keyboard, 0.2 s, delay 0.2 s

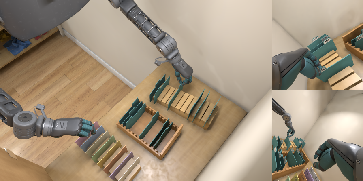R -228 763 284, 50 86 0, 86 -50 1, 10, tips 15 34 124, 24 59 125, 6 59 126, -10 40 66. L 175 923 594, 4 100 -4, -82 5 57, 0, tips 15 -40 124, 24 -53 125, 6 -54 125, -10 -40 65. Base. Camera 1063, -6 86 51, 100 7 0

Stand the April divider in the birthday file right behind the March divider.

R> x1 L> r11 ring 0 0 -1
